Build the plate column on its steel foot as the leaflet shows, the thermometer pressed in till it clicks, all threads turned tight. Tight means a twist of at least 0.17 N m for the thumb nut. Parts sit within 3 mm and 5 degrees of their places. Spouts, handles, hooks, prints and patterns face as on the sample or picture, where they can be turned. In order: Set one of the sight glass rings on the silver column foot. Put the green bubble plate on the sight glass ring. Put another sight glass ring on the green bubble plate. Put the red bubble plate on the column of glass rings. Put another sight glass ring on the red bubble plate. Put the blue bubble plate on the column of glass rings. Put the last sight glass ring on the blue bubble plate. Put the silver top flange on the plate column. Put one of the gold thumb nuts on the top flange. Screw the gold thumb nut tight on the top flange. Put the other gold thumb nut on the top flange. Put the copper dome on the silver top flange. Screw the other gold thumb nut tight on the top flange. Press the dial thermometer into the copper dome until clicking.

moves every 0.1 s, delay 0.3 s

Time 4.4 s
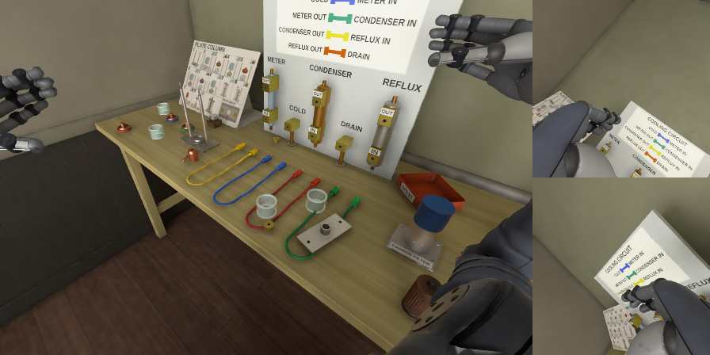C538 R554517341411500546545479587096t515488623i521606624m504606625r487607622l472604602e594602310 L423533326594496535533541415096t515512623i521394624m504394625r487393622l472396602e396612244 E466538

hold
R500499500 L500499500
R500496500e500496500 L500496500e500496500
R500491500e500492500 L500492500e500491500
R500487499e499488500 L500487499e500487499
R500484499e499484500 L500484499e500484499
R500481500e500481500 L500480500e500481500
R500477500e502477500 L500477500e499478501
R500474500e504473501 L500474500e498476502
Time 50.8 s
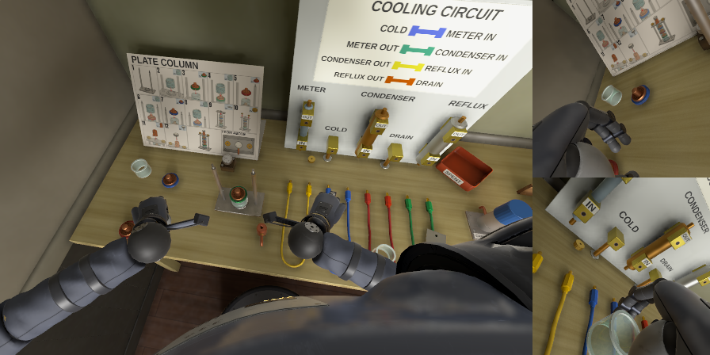C560 R534667315530595513539476589049t515514625i524577626m506579625r490543556l478542551e583627251 L424662309482598504538511408030t515475625i524431625m506431625r490460566l479461559e379608233 E485560

R453498497500492500500 L452518505498500502500
R454496499500492501500 L461516505497500501500
R454495501499491501500e470503512 L472513504498500501500
R455494505499489500500e472502516 L485507502499500501500
R456493510500488500500e474501520
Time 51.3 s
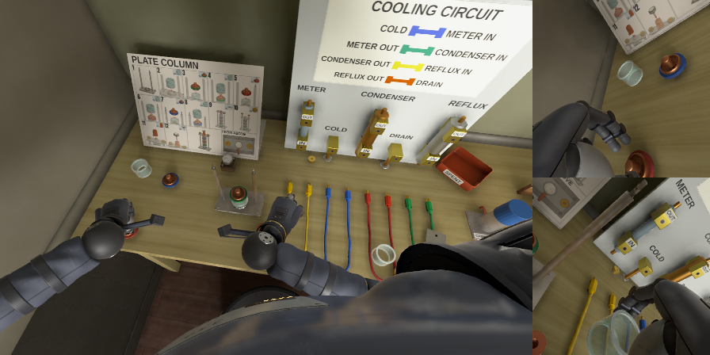C560 R507666313528595516527477594049t515514625i524577626m506579625r490543556l478542551e562634250 L396671312480598501538509408030t515475625i524431625m506431625r490460566l479461559e370597227 E485560

R459492516500487500500e479499527
R465491523500485500500e484497529
R473492529499484501500e493496527
R482494531499485501500e501495525
R491498529500486500500
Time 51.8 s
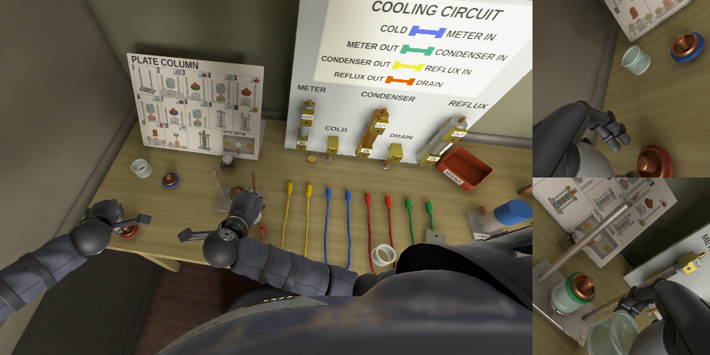C560 R483663317524595521507477597049t515514625i524577626m506578625r490543556l478542551e547635260 L388675313479598499538507408030t515475625i524431625m506431625r490460566l479461559e369596227 E485560

R497503525500486500500
R501509519500486501500
R502512513500487501500
R502508506500492500500
R501503502
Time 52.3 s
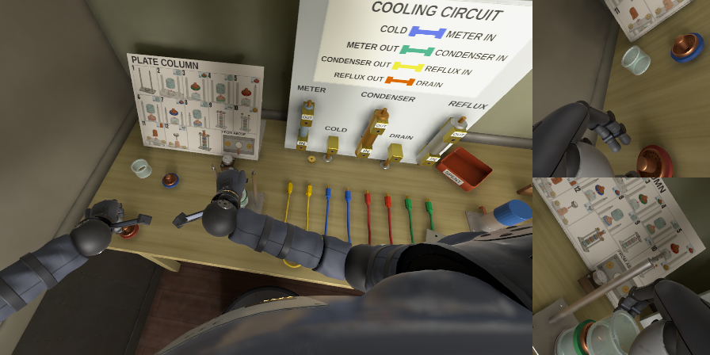C560 R473662333518595526479478595049t515514625i524577626m506579625r490543556l478542551e547632273 L388675313479598499538507408030t515475625i524431625m506431625r490460566l479461559e370596226 E485560

hold
hold
R500504499499500502500 L500508500
R501508500498500503500 L501517500t500497500i500503501m501503501
R501510500498500502500 L501520500t500495499i500501500m501501500
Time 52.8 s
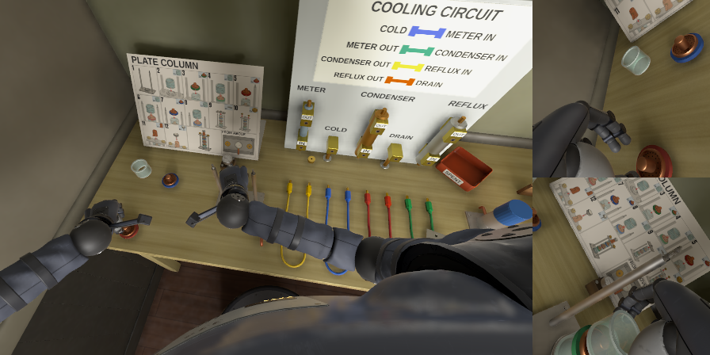C560 R474665336514595528468478592049t515514625i524577626m506579625r490543556l478542551e552631276 L388675313479598499538507408030t515475625i524431625m506431625r490460566l479461559e369596226 E485560

R501509500 L501518500t501490498i499504499m500503499r500500498l500499498
R500506499 L500511499t500499500i500502500m500501500r500500501l500499500
L500504499t500503500r500500501l500500501
Lt499504501
Lt500498501i500504500m500504500
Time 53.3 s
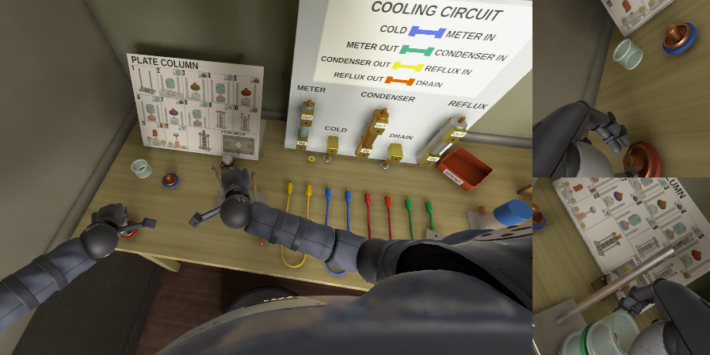C560 R474669336512596525468480593049t515514625i524577626m506579625r490543556l478542551e553632275 L388682313479598499538507408022t515470624i523433625m506433625r490460565l479461559e372600227 E485560

Li500506500m500505500
Lt500498500i500506500m500505500
Rt502519497 Lt500501500i500501500m500505500
Lt500494498i499503498m500501499
Lt501489497i499505498m500502498r500500498l500500498
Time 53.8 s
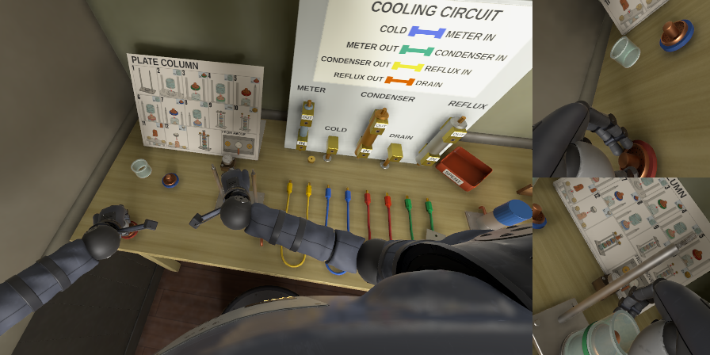C560 R474670336512596526468479593049t515514625i524577626m506579625r490543556l478542551e553632275 L388683313479598499538507408019t515470625i524436626m506437625r490460566l479461560e372601227 E485560

Lr500500497
L500499501t501492498l500500497
L500496501t501493498i499504499m500503499r500500497
L500491500t501492498r500500497l501499498
L500488500t501491497i499505498m499504498l501499498e494492501
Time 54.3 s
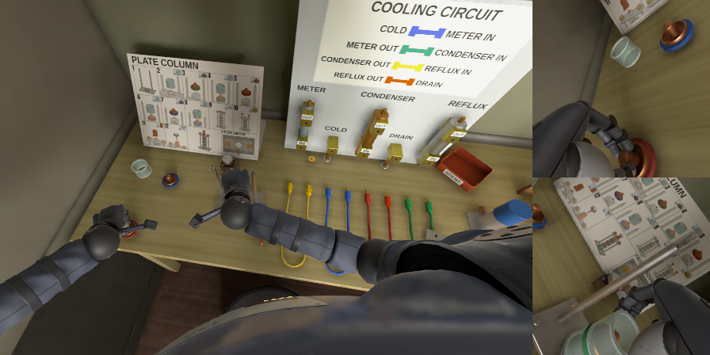C560 R474670336512596525468479593049t516514625i524577626m506578625r490543556l478542551e553632275 L388683312479598499538507408011t515466624i523440625m506440624r490460564l479461558e372601227 E485560

L501491500t501490497i499506498m499505498r500499498l500499498
L500496500t501489497r500499498l500500498
Lt501488496i499507498m500505498r499499498l500500498
Lt501487496m500505498r499499498l500499498
Rt501514498i499493499m500494499 Lt501486495i499508497m500506497r500499498l500499498
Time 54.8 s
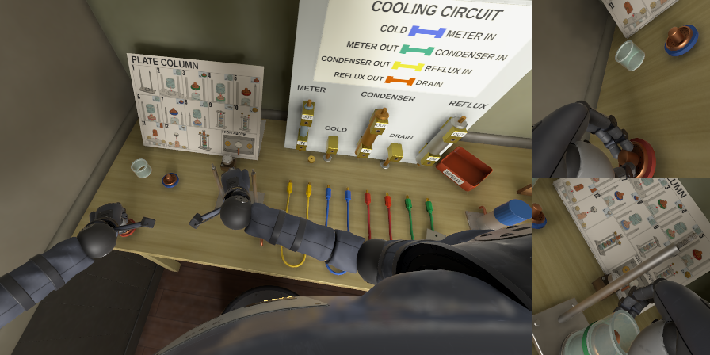C560 R474669336512596525468479593049t516514625i524577626m506578625r490543556l478542551e553632275 L388679312479598499538507408010t515465624i523440625m506440624r491460561l479460555e371598227 E485560

Rt500505500i500498500m500498500
R500500501500501500500t500499500i500501500m500501500 Lm500506498r500499498l500499499
Rt500498500i500502500m500502500
Rt500497500i500503500m500503500
R500498500t500496500i500504500m500504500
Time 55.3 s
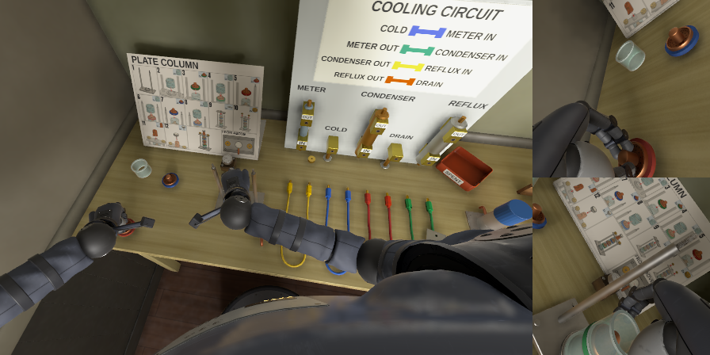C560 R474669336512596525468479593050t516514625i524578626m506579625r490543556l478542551e553632275 L388679313479598499538507408009t515465624i523441625m506441624r490458557l478459552e371598227 E485560

R500494500i500505500m500504500r500499502l500499501
R500485500t500494500i500508500m500507500r500498506l501498505
R500476500r500499505l500499504e500498506
R500469500r500499503l501498503e498497508
R501466500r500498504l500499504e496498508 L501497500
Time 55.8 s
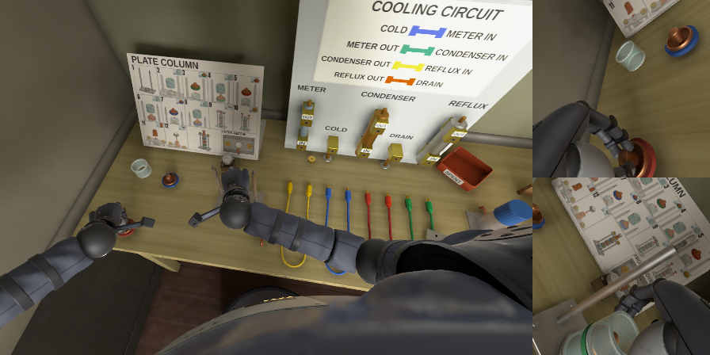C560 R474668336512596525469479593059t516509625i524583626m506584625r490543556l478541551e552632275 L388679312479598499538507408009t515465624i524441625m506441624r490458556l478458551e371598227 E485560

R501464500500501500500e493498508 L503485501500504500500
R503464500500502500500l500501503 L505471503500508500500
R509466500501503500500r500500502l501500502 L515462505500511500500
R517471499501503500500l501500501 L526458507500514500500
R530483496501503499500r500501501 L536460508500515500500
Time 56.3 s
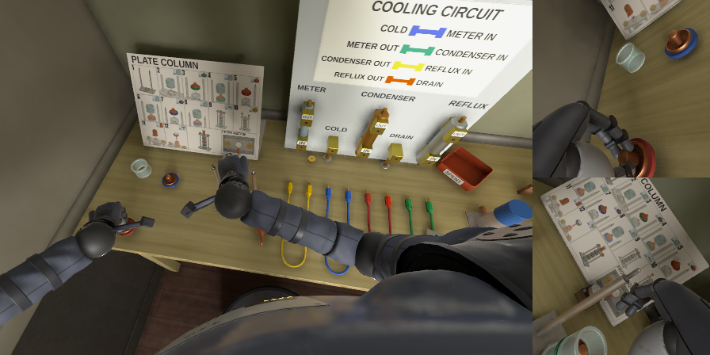C560 R474652336512596525470479593070t516504625i524589626m507589625r490539564l478539558e551631278 L388677313479598499536507407009t515465624i524441625m506441624r490458556l478458551e370596227 E485560

R541495493501503499500 L543465507500514500500
R548504490501503500500e546498487 L548470504500513499500
R551509488 L549473502500513499500e504504517
R551512486500502500500 L550476500500512500500e507508521
R550514485500503500500 L551479499500512500500e511512523
